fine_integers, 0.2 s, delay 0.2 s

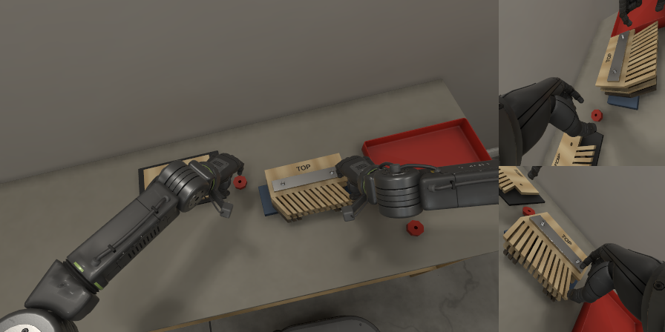R 493 -76 133, -1 -1 -100, 98 17 -1, 28, tips 12 11 105, 13 67 106, 5 37 62, -9 34 55, -18 33 50. L 550 170 146, 0 0 -100, -77 64 0, 28, tips 12 -11 105, 13 -67 106, 5 -36 62, -8 -34 56, -18 -33 50. Base. Camera 253 107 814, 44 3 -90, -17 -98 -11
49282,-7641,13283,-20190,-24035,205,2841,1229,1094,10458,1293,6711,10553,546,3679,6213,-860,3382,5520,-1836,3313,4961,55035,16972,14588,13407,-28398,-32,2819,1248,-1098,10453,1268,-6719,10554,539,-3635,6218,-835,-3360,5573,-1806,-3290,4994,0,0,0

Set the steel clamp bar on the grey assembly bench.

53994,-470,12374,-21865,-22520,22,2840,1220,1084,10457,1297,6716,10551,547,3680,6223,-868,3385,5454,-1781,3342,4880,52653,17370,15190,12176,-28964,-2,2919,1257,-1086,10453,1270,-6737,10556,541,-3636,6228,-838,-3360,5574,-1743,-3294,4949,4,-5,3
